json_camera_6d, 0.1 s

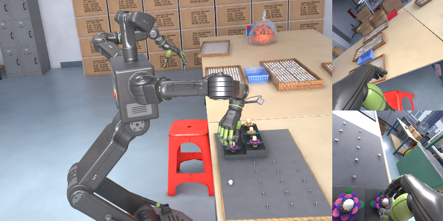R 285 135 1683, 9 93 35, -59 33 -74, 34, tips 14 23 125, 21 72 125, 4 71 125, -13 72 122, -27 74 110. L 51 -264 2284, 9 93 35, -97 16 -17, 96, tips 15 12 123, 21 -106 124, 4 -106 125, -13 -107 122, -28 -104 102. Base. Camera 815, -9 -93 -35
{"right": {"position": [0.285, 0.135, 1.683], "rotation": [0.805, 0.137, -0.577, -0.587, 0.329, -0.740], "gripper": 0.034, "thumb": [0.014, 0.023, 0.125], "index": [0.021, 0.072, 0.125], "middle": [0.004, 0.071, 0.125], "ring": [-0.013, 0.072, 0.122], "little": [-0.027, 0.074, 0.110]}, "left": {"position": [0.051, -0.264, 2.284], "rotation": [0.209, 0.326, -0.922, -0.974, 0.155, -0.165], "gripper": 0.096, "thumb": [0.015, 0.012, 0.123], "index": [0.021, -0.106, 0.124], "middle": [0.004, -0.106, 0.125], "ring": [-0.013, -0.107, 0.122], "little": [-0.028, -0.104, 0.102]}, "base": [0.000, 0.000, 0.000]}

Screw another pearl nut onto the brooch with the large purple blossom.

{"right": {"position": [0.285, 0.136, 1.683], "rotation": [0.808, 0.136, -0.573, -0.582, 0.331, -0.742], "gripper": 0.034, "thumb": [0.015, 0.023, 0.125], "index": [0.021, 0.072, 0.125], "middle": [0.004, 0.071, 0.125], "ring": [-0.013, 0.072, 0.121], "little": [-0.027, 0.074, 0.110]}, "left": {"position": [0.051, -0.264, 2.284], "rotation": [0.209, 0.327, -0.922, -0.974, 0.155, -0.165], "gripper": 0.096, "thumb": [0.015, 0.012, 0.123], "index": [0.021, -0.106, 0.124], "middle": [0.004, -0.106, 0.125], "ring": [-0.013, -0.107, 0.122], "little": [-0.028, -0.104, 0.102]}, "base": [0.000, 0.000, 0.000]}
